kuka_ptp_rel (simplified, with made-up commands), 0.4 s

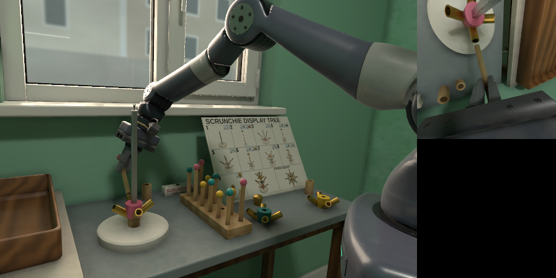R joints 11 72 42 28 59 -9, 738 -43 132, 25 36 -90, 21 88 42, 11. Torso joints 528. Camera 178 498 357, 47 -87 -17, -87 -48 5

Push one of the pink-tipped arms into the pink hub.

PTP_REL {A1 -0.24, A2 -0.32, A3 1.09, A4 -0.11, A5 -0.98, A6 0.13}
GRIP(0.0)
